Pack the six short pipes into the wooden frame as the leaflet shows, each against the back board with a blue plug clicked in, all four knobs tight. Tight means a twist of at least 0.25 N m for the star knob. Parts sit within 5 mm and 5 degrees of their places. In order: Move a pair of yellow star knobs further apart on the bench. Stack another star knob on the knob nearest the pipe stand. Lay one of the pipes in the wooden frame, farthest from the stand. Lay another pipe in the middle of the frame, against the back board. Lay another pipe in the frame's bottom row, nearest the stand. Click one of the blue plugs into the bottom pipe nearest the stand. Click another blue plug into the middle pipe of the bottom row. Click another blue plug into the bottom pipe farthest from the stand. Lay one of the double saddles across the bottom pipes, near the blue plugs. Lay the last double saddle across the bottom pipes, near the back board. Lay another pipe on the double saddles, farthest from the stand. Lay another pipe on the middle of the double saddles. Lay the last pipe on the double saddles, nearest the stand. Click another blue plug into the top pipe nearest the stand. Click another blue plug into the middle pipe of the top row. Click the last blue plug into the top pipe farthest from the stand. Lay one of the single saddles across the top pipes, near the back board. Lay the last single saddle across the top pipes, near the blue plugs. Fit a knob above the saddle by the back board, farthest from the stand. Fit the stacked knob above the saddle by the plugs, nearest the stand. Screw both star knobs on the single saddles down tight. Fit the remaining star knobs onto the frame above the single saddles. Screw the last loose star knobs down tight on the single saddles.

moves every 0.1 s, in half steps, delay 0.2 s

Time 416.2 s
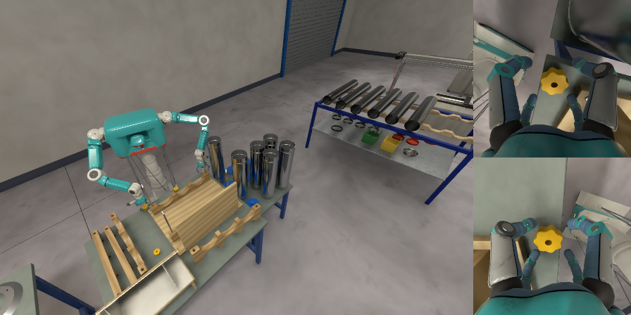C539 R298824494500600500504500600066t500460623i539500623m500539623r460500623e231748509 L406825593500600500598500522081t500547623i547500623m500453623r453500623e420713635

R498464500 L498466500
R498458500 L498458502
R500460500 L496458499500502500500
R500476500 L476468485500506500500
L450478468500510500500e501502472
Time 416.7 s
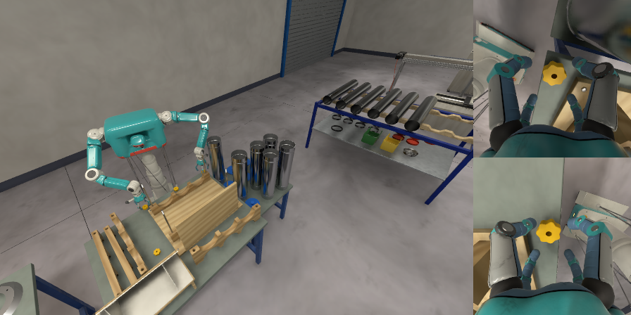C539 R298816493500600500504500600066t500460623i539500623m500539623r460500623e229744506 L405816592500600500598500521081t500547623i547500623m500453623r453500623e420708638

R498498502 L430480452500514502500e498512448
L418480442500516502500
L416484438500516500500
L417488434500514500500
L419490431500512502500e480528418
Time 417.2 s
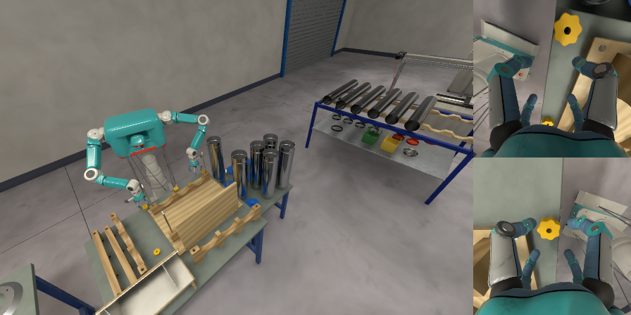C539 R298816494500600500504500600066t500460623i539500623m500539623r460500623e229744506 L385812577499600500600501507081t500547623i547500623m500453623r453500623e419712625

L419494429500510502500e473526413
R500496500 L421496431500508500500e463532412
L421498431500508498500e457530415
L421498431500506498500e451528417
L421498431498504498500e448524422
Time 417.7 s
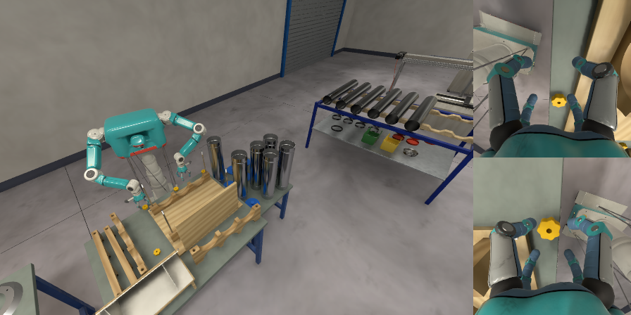C539 R298816493500600500504500600066t500460623i539500623m500539623r460500623e229744506 L365811559499600501600501499081t500547623i547500623m500453623r453500623e411720601

L430498440498504500500
L444496453500504500500
L467496474
hold
hold
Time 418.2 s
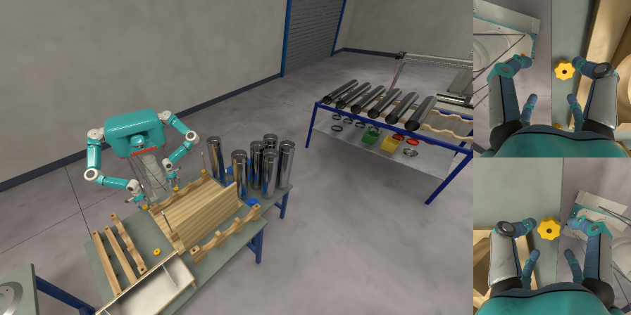C539 R298816493500600500504500600066t500460623i539500623m500539623r460500623e229744506 L348811544500600501600500496081t500547623i547500623m500453623r453500623e399725585

hold
L507516493
L514534484
L514542486
L511542489
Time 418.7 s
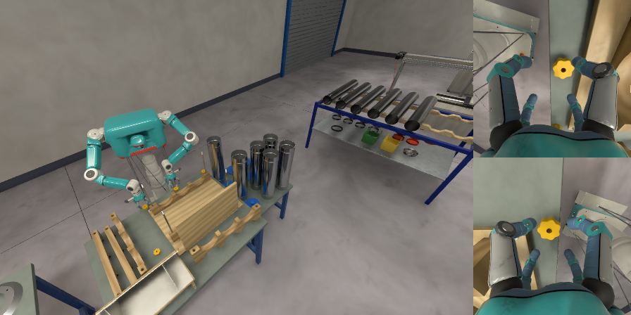C539 R298816493500600500504500600066t500460623i539500623m500539623r460500623e229744506 L350815543500600501600500496081t500547623i547500623m500453623r453500623e398727585

L503538496
L500530500
L500516500
hold
hold
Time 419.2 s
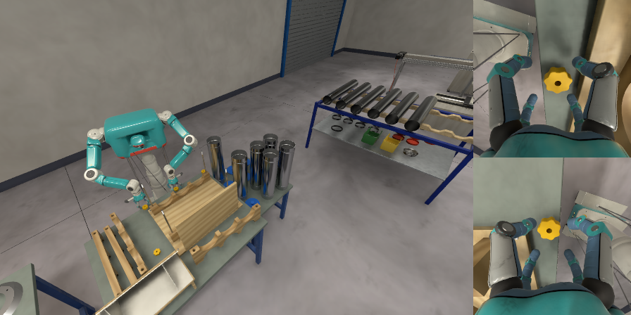C539 R298816494500600500504500600066t500460623i539500623m500539623r460500623e229744506 L352825541500600501600500496081t500547623i547500623m500453623r453500623e395733585

L498496502
Lt500496500i496500500m500504500r504500500
Lt500488500i488500500m500512500r512500500
L500498500t500488500i488500500m500512500
Lt500488500i488500500m500512500r512500500
Lt500488500i488500500m500512500r512500500
Lt500487500i488500500m500512500r513500500
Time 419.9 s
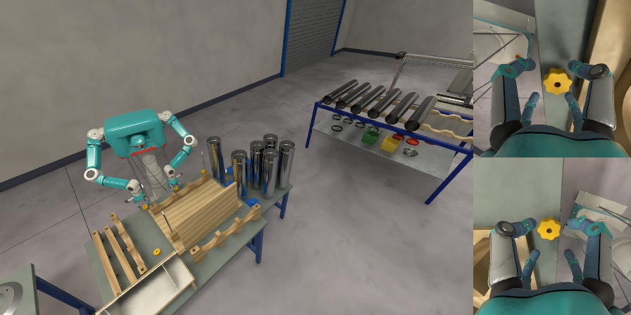C539 R298816494500600500504500600066t500460623i539500623m500539623r460500623e229744506 L352825541500600500600500496060t500536623i538500623m500463623r462500623e395733585

Lt500487500i488500500m500512500r513500500
Lt500497500i488500500m500509500r512500500
Lt500490495i487500495m500515494r515500494
Lt500480489i474500485m500529484r528500484
Lt500476486i469500480m500533479r533500478
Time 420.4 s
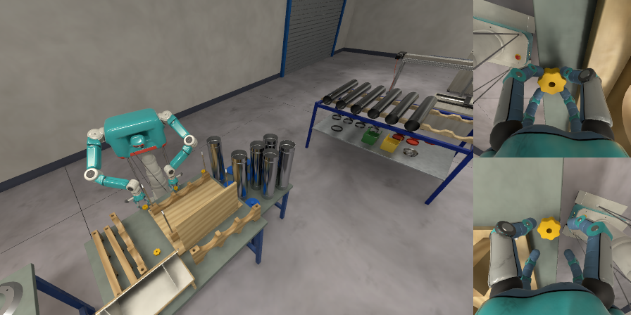C539 R298816494500600500504500600066t500460623i539500623m500539623r460500623e229744506 L352825541500600500600500496041t500526625i526500625m500472625r472500625e395733585

Lt500481490i475500486m500528485r528500485
L500496500t500481491i476500487m500527486r527500486
hold
L502496500
hold
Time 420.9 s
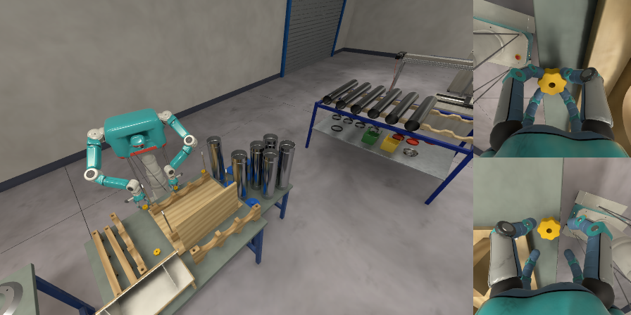C539 R298816494500600500504500600066t500460623i539500623m500539623r460500623e229744506 L352825541500600500600500496038t500525623i525500623m500473623r473500623e394733585

hold
L500498500
hold
L500496500
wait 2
L498494502
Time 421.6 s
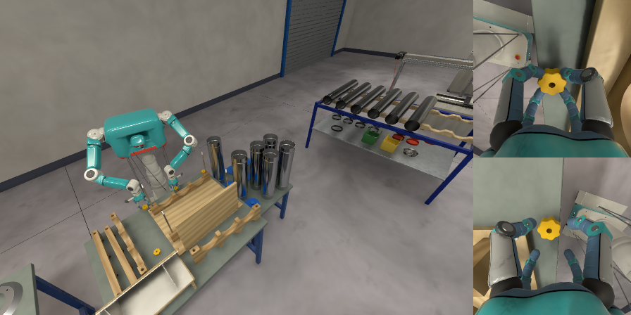C539 R298816494500600500504500600066t500460623i539500623m500539623r460500623e229744506 L352825540500600500600500496038t500525623i525500622m500473623r473500623e395733585

L497478504
L495460507
L495454509e514470498
L493456507
L497472504
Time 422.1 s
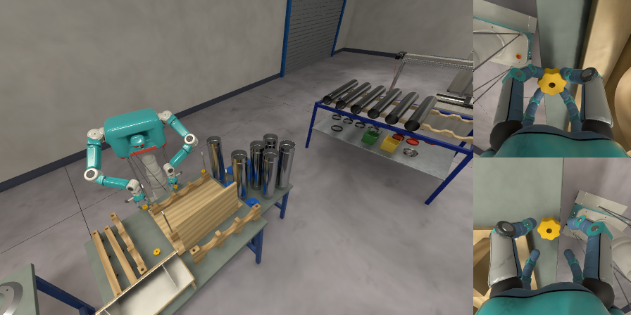C539 R298816494500600500504500600066t500460623i539500623m500539623r460500623e229744506 L351818542500600500600500496038t500525623i525500622m500473623r473500623e397728585

L498488502
hold
hold
L523496521500490500500
L548496544500480500500
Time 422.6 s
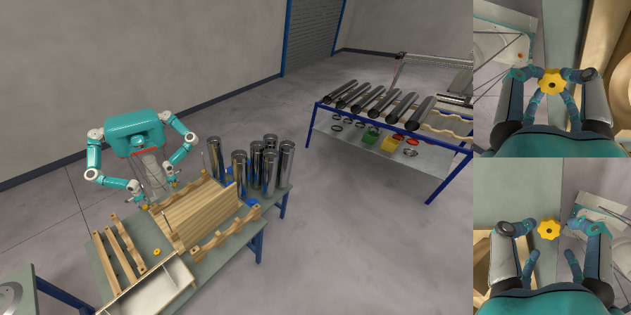C539 R298816494500600500504500600066t500460623i539500623m500539623r460500623e229744506 L351815542500600500600500496038t500525623i525500622m500473623r473500623e398726585

L566496560498474500500
L573494570500470500500e554480574
L578492573500468500500e550474578
L578494573500468500500e545474583
L580494573500470500500e537474584
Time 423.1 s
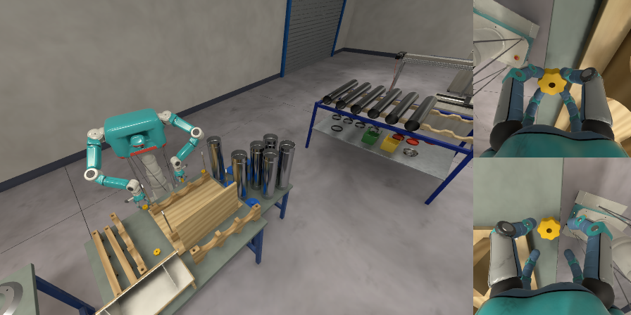C539 R298816493500600500504500600066t500460623i539500623m500539623r460500623e229744506 L371814560500600500597500524038t500525623i525500622m500473623r473500623e411722603

L579494571500470500500e531472585
L577494571502468500500e524470584
L578494573502468500500e518468580
L577494571500468500500e514464581
L577496571500468500500e507468572
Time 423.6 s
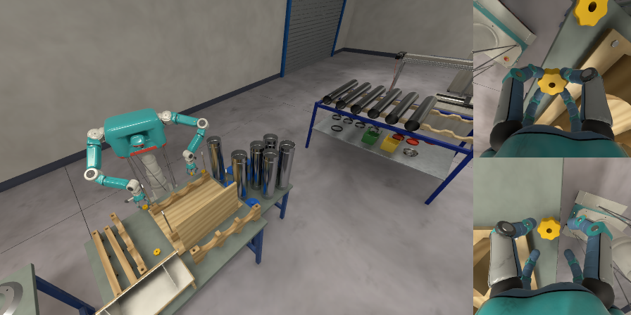C539 R298816494500600500504500600066t500460623i539500623m500539623r460500623e229744506 L391813578500600500587500549038t500525623i525500622m500473623r473500623e419713627

L568506562500472500500e503476556
L555518550500478500500
L532530530500488500500
L511532509
L498520500
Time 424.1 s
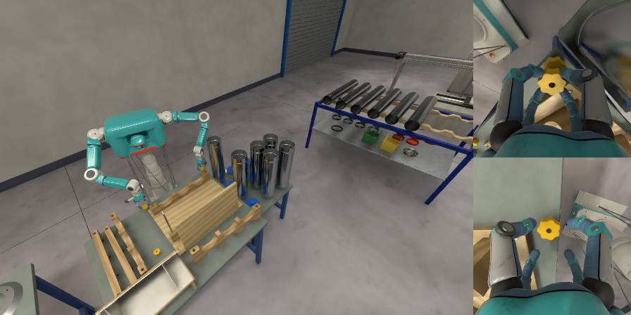C539 R298816494500600500504500600066t500460623i539500623m500539623r460500623e229744506 L407818593499600500574500568038t500525623i525500622m500473623r473500623e420709640

L498504500
hold
Lt500482492i476500488m499527486
Rt500496500i505500500m500505500r496500500 Lt500486494i482500492m499521491r521500491
Rt500493500i508500500m500507500r493500500 Lt500495499i493500498m500508498r508500498
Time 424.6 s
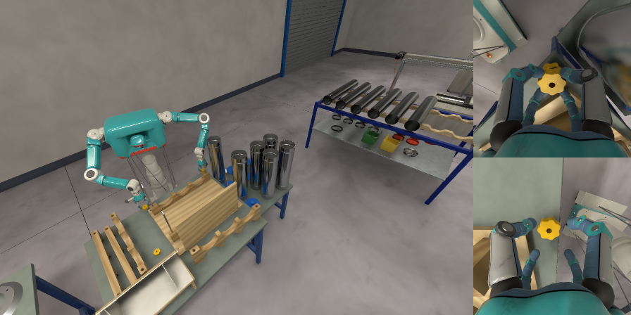C539 R298816494500600500504500600066t500460623i539500623m500539623r460500623e229744506 L407819593500600500574500568038t500525623i525500622m500473623r473500623e420711639

Lt500501500i501500500m500499500r499500500
Rm500504500 Lt500502500i502500500m500498500r498500500
Lt500503500i503500500m500497500r497500500
Lt500504500i504500500m500496500r497500500
Lt500512500i512500500m500489500r489500500
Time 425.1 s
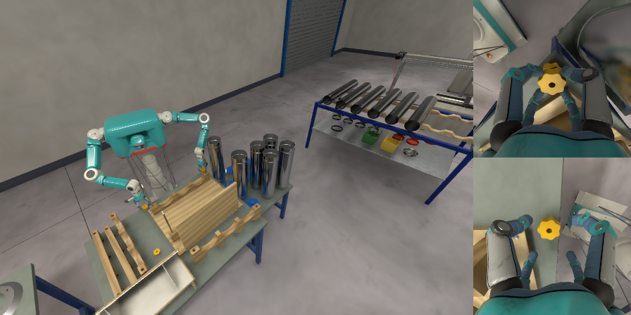C539 R298816494500600500504500600079t500454623i547500623m500546623r454500623e229744506 L407819593500600500574500568045t500528623i528500623m500470623r470500624e420711639

Lt500518500i518500500m500484500r483500500
Li515500500
Lr491500499
hold
hold
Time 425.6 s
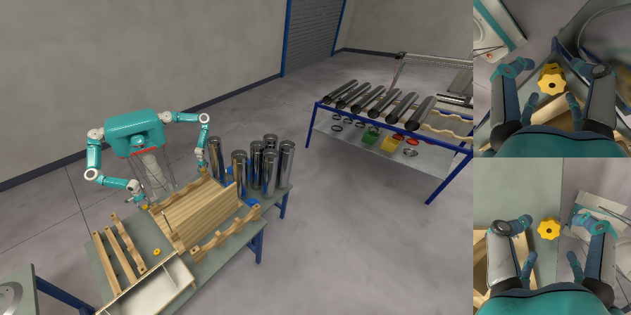C539 R298816494500600500504500600079t500454623i547500623m500546623r454500623e229744506 L407819593500600500574500568078t500546623i545500623m500455623r454500623e420711639

R498494502
R498478502
R500460500 L500494500
R500444500 L500480500
R498434500 L500466502
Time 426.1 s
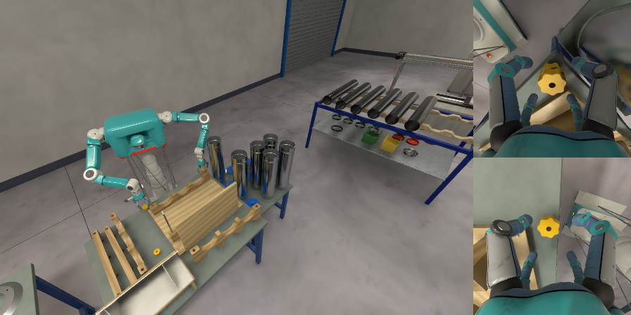C539 R298811494500600500504500600079t500454623i547500623m500546623r454500623e228743504 L407819593500600500574500568079t500547623i546500623m500454623r453500623e420711639

R498440502 L500460502
R500452502 L498458502
R500472502 L500456500
L500452500
L500442502
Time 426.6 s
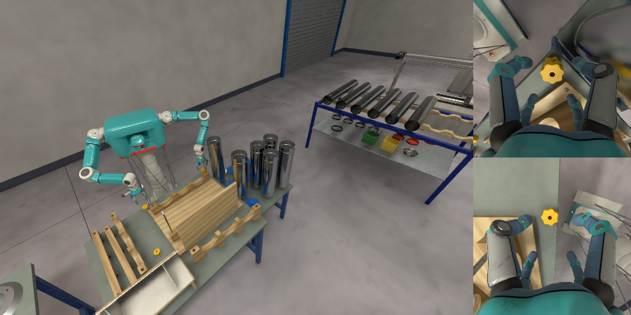C539 R298798494500600500504500600079t500454623i547500623m500546623r453500623e226737501 L407808593500600500574500568079t500547623i546500623m500454623r453500623e420704643

L498436502
L498440502
L500452502
L500472500
hold
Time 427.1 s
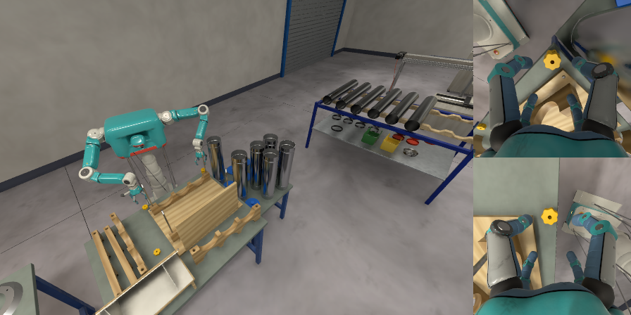C539 R298798494500600500504500600079t500454623i547500623m500546623r453500623e226737501 L407794593500600500574500568079t500547623i546500623m500454623r453500623e419695649

hold
hold
hold
R498472502 L485488478494508499500t500504500i505500500m500496500r496500500e502494486
R496444502 L470476449488516499500t500512500i513500500m500487500r488500500
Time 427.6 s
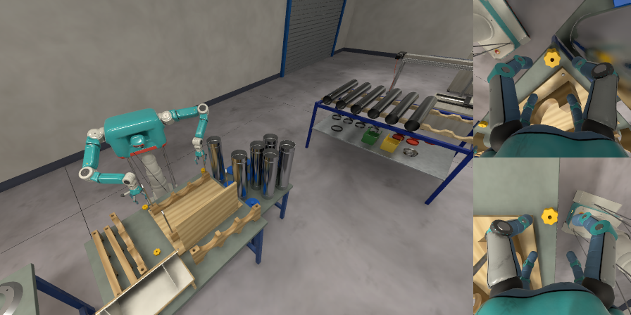C539 R298798494500600500504500600079t500454623i547500623m500546623r454500623e226737501 L407793592500600499574501567080t500547623i546500623m500454623r453500623e419695649

R496428502 L461468426484522502500t500519500i521500500m500479500r480500500
R495424507 L457466417480524502500t500521500i522500500m500478500r478500500
R495420507 L457464413478524501500t500515500
R495422507 L461462410478524501500t500507499m500493499
R495428505 L466462407478524499500
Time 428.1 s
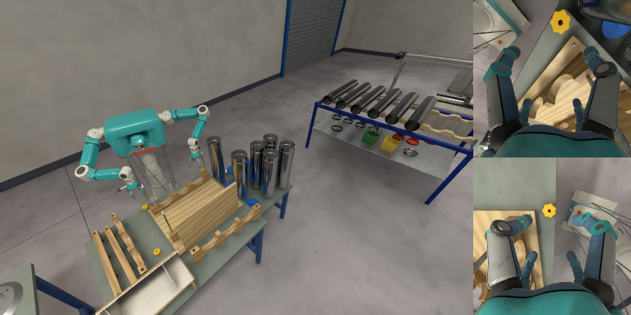C539 R297780495500600500504500600079t500454623i547500623m500546623r453500623e225729497 L397786572497599484585511551126t500571624i571500623m500429624r429500623e420696640

R497438504 L474464406478522499500
R499462504 L482462403476520499500
L488462403475518497500e496504450
L494460404475516495500e494500448
L500460405475514495500
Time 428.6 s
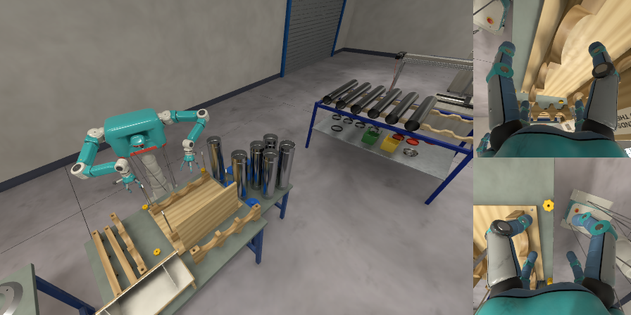C539 R297767496500600500504500600079t500454623i547500623m500546623r453500623e225723496 L390775542493592462595518527126t500572623i573500623m500428623r427500623e420698626

L508462404475512495500
L514462405475512495500
L521460407473510495500
L525458408473508493500e489506459
L529458408473506493500e486504455
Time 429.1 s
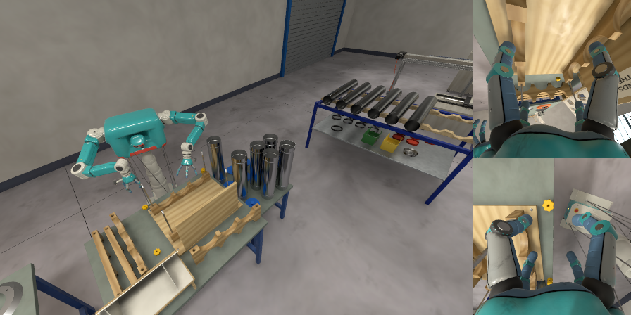C539 R297767495500600500504500600079t500454623i547500623m500546623r453500623e225723496 L394764515492581442598518512126t500572623i573500623m500428623r427500623e418701614

L533460409473506493500
L535460411473504493500
L538458413471502494500
L540456414469500494500
L542456416469500494500
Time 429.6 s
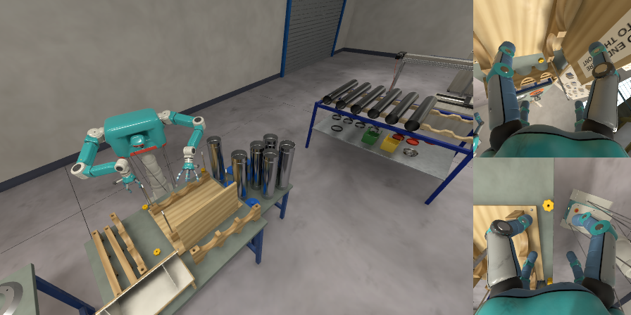C539 R297768495500600500504500600079t500454623i547500623m500546623r453500623e225723496 L403754491494566425599514504126t500572623i573500623m500428623r427500623e413704602

L546454418467498494500
L547454422465494494500
L545456428465490494500
L542458436463488497500
L540460449464484498500
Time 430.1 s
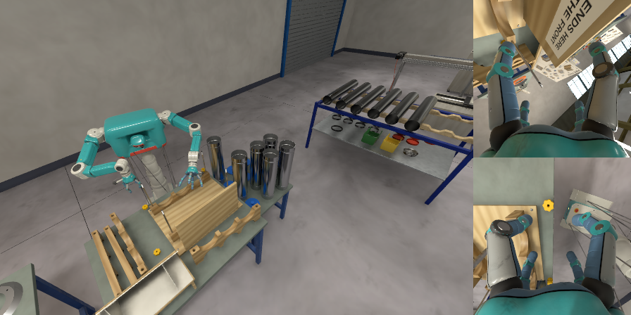C539 R297768495500600500504500600079t500454623i547500623m500546623r453500623e225723496 L416742468500540409600509504126t500572623i573500623m500428623r427500623e405712588

L539466461466480500500
L535470473466478504500
L530476484468478506500
L528482495471476508500
L523486503475476509500
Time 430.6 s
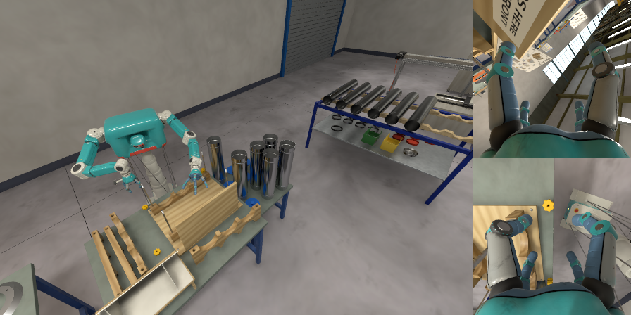C539 R297768495500600500504500600079t500454623i547500623m500546623r453500623e225723496 L426733458517510402597514518126t500572623i573500623m500428623r427500623e392722578

L523486509475476513500
L522486515474472517500
L521486522476470519500
L522484528476468521500e487532506
L520486534479468523500
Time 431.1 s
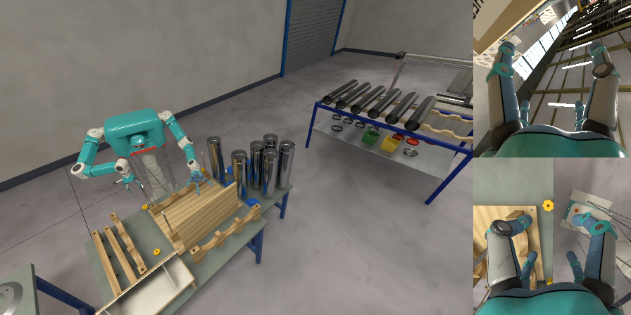C539 R297768495500600500504500600079t500454623i547500623m500546623r453500623e225723496 L433730460541492409587533536126t500572623i573500623m500428623r427500623e386731577

L517486540479468523500
L516484546478468521500
L515482553481468523500
L513480553485470522500
L512480549488474518500
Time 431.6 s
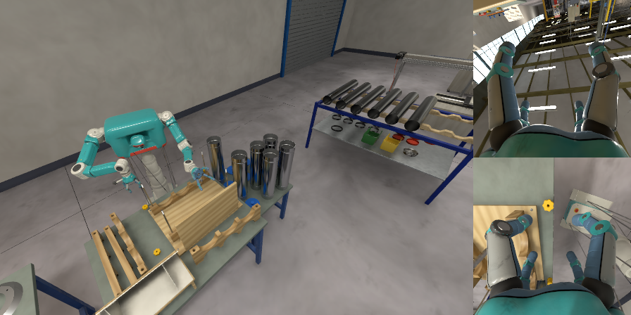C539 R297767495500600500504500600079t500454623i547500623m500546623r453500623e225723495 L439727472568488428563559551126t500572623i573500623m500428623r427500623e382741579

L508486535492482513500
hold
L500496504
L498496502500498500500
hold
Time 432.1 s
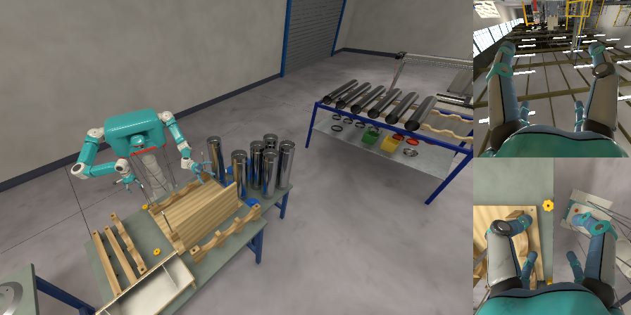C539 R297768495500600500504500600079t500454623i547500623m500546623r453500623e225723495 L441725479579491439550568554126t500572623i573500623m500428623r427500623e380744580

hold
Lt500503499i502500499m500498499r498500499
Lt500511495i511500495m500489495r489500495
Lt500523487i523500486m500477486r477500486
Lt500527480i528500479m500472479r472500479
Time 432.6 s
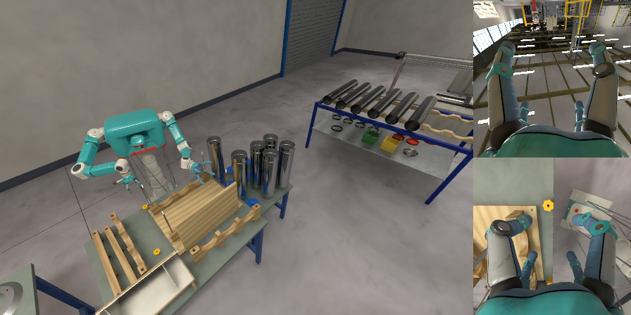C539 R297768495500600500504500600079t500454623i547500623m500546623r453500623e225723495 L441725479579492439549568555126t500579620i579500621m500422621r421500621e380743580

Lt500521481i522500480m500477480r478500480
hold
hold
hold
hold
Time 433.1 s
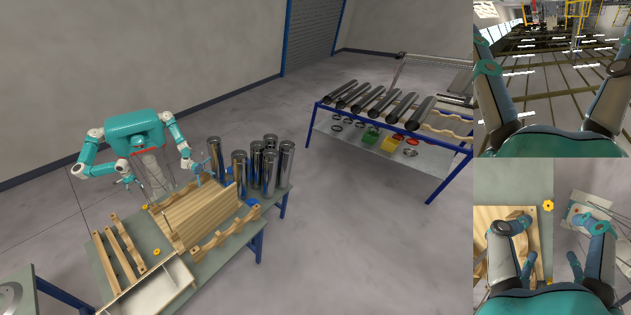C539 R297768495500600500504500600079t500454623i547500623m500546623r453500623e225723495 L441725479579492439549568555126t500600605i601500603m500396600r398500603e380743580

hold
hold
hold
L505490526497492506500t500493506i496500504m500508508r504500504
L510480549494482515500t500489510i492500507m500512511r508500507
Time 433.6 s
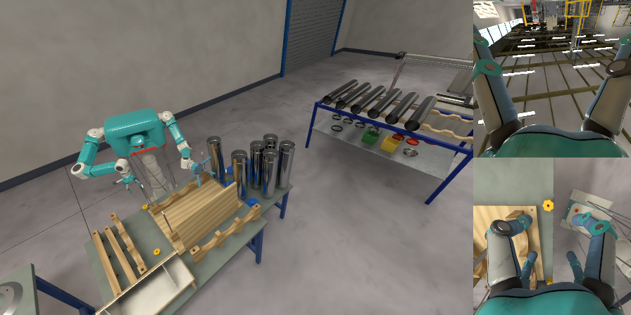C539 R297768495500600500504500600079t500454623i547500623m500546623r453500623e225723495 L441725479579492439549568555126t500605599i602500603m500396600r398500603e380743580

L513474569493474521500t500492506i493500506m500510508r507500506
L512468581493470523500t500500498m500504502
L513468591493470525500t500505494m500499498
L514468599495472525500t500502496i507500494m500492493r493500494
L513468601497474523500t500495503i514500486m500485486r486500486
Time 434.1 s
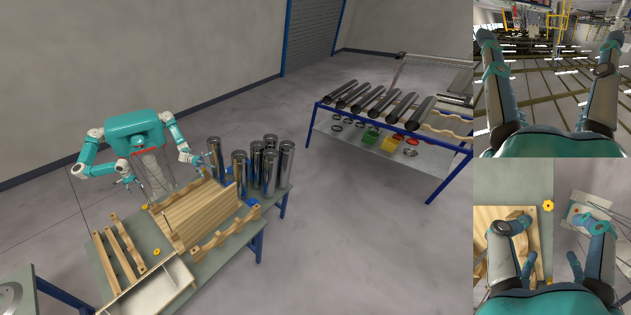C539 R297768495500600500504500600079t500454623i547500623m500546623r453500623e225723496 L445719498591505459522578559126t500592611i591500613m500410614r409500613e378748582

L511468601499474522500t500491507
L509470602499476522500t500497502i505500495m500495495r495500495
L507472602501478522500t500490505i490500509m500511510r510500509
L505474604501478522500t500494503i496500503m500507506r504500503
L501476605501478522500t500496503i493500505m500510507r507500505
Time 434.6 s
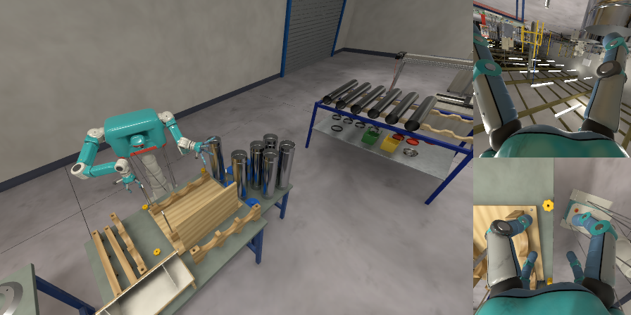C539 R297768495500600500504500600079t500454623i547500623m500546623r453500623e225723495 L448712527595525480491580559126t500585615i599500606m500400605r401500606e378750584

L497478605501480522500i498500500m500508504r502500500
L495480605500482520500t500500501i500500499m500510507r500500499
L495482605500482520500i503500497m500510507r497500497e495490489
L493486606500482520500i504500496m500506504r496500496e474486471
R498498500 L487488602500482520500t500499500i508500492m500504502r492500492e467480462
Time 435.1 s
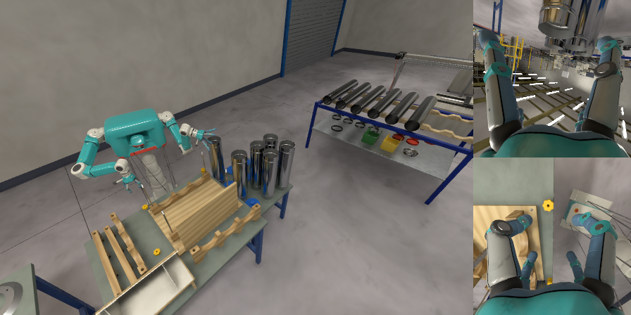C539 R297767496500600500504500600079t500454623i547500623m500546623r453500623e225723496 L447707556590544497465575556126t500581618i590500614m500415616r410500614e380747583

L485490605500484520500t500488505i501500499m500518507r499500499e471474459
L485494605502484520500t500500499i512500489m500501501r488500489e475466461
L483496605502484518500t500503499i502500497r498500497e479458462
L479496603500484518500i501500497r499500497e483450462
L477498604500484520500i497500501r503500501e489440463
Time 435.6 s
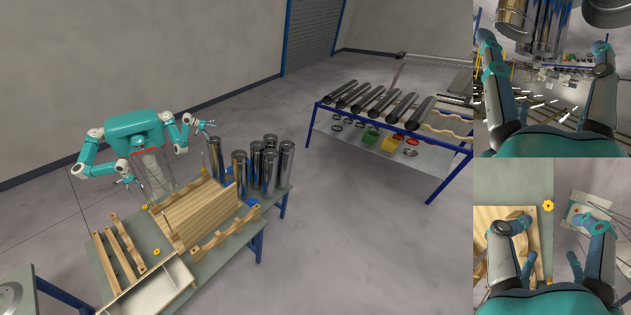C539 R297768495500600500504500600079t500454623i547500623m500546623r453500623e225723496 L442706587578561510442566549126t500579619i595500610m500421620r405500610e373739573

L475500604500486520500i496500501r504500501e494432465
L472502602500486520500i491500505r509500505e498426468
L470502600500486520500t500499501i492500506m500501501r508500506e505420473
L468502601500488518500t500499500i491500506m500500499r509500506e510408481
L464506601498488520500e517404488
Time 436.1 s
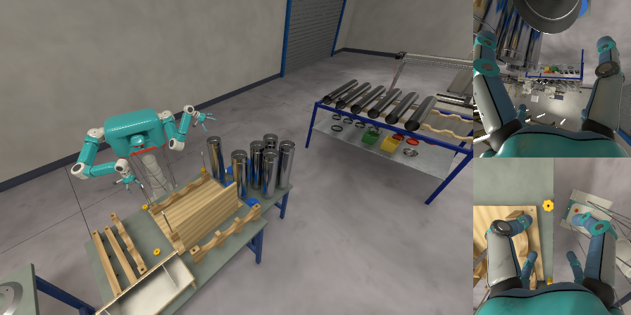C539 R297768495500600500504500600079t500454623i547500623m500546623r453500623e225723495 L435707615564575518426554540126t500581619i585500616m500420619r415500616e372720564

L462508599498488520500t500500499m500499499e539420509
L459508596498490520500
L455510594497492521500
L451510593497492523500e553424536
L447512589495494523500e550416542
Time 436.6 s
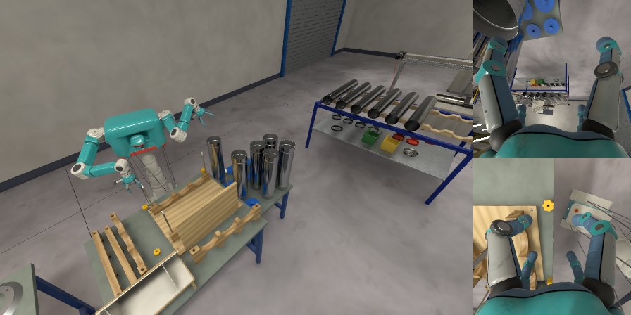C539 R297768495500600500504500600079t500454623i547500623m500546623r453500623e225723496 L423710642546586521413539532126t500580618i581500618m500419618r419500618e384699568

L440512586493496523500
L438512584493496523500
L437512580491498523500
L433512577491500523500
L427512576489500524500
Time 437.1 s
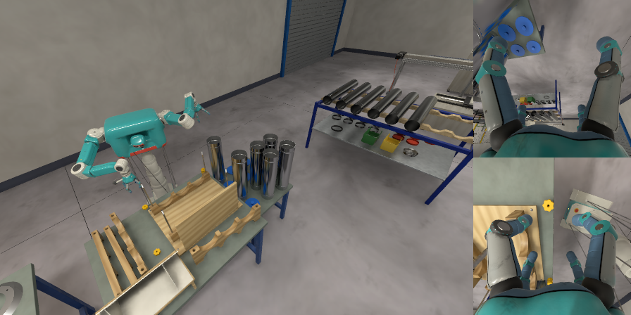C539 R297768495500600500504500600079t500454623i547500623m500546623r453500623e225723496 L406714665526596514406521527126t500580618i581500618m500419618r419500618e400679585

L426512572489502524500e543460603
L424510570489504522500e537468606
L424510566489506522500e529474607
L431510557490506519500
L443508545492506515500
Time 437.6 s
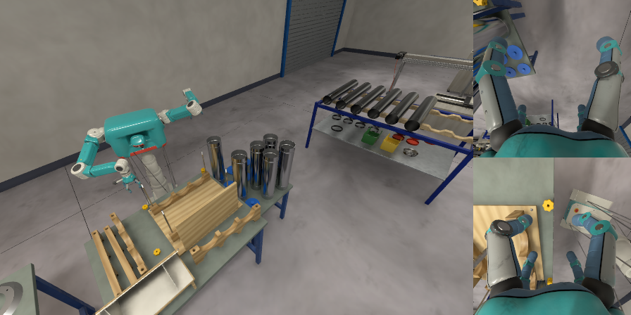C539 R297767495500600500504500600079t500454623i547500623m500546623r453500623e225723496 L387718682507600504404506528126t500580618i581500618m500419618r419500618e411668614

L469502524
L491498507
hold
hold
L498498502
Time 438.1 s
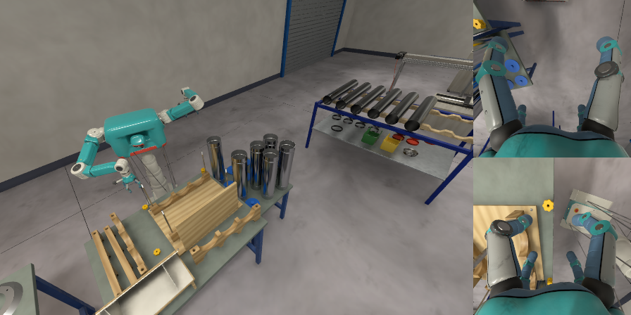C539 R297768495500600500504500600079t500454623i547500623m500546623r453500623e225723496 L379719688500600500405500531126t500580618i581500618m500419618r419500618e412666624

B500501495
R498498500 B501501487
B502500475
L500498500 B503500464
R498496500 B504499457
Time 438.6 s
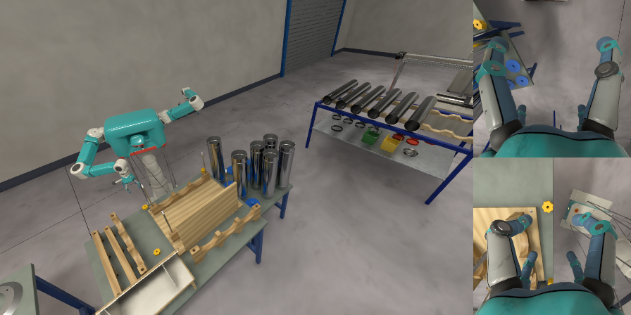C539 R292767494500600500509500600079t500454623i547500623m500546623r453500623e221723497 L383719683500600500406500535126t500580618i581500618m500419618r419500618e413666620

R498498498 L502498498 B505498449
B505497440
L500498500 B506495435
R500498502500502500500 B508493431
B508492429
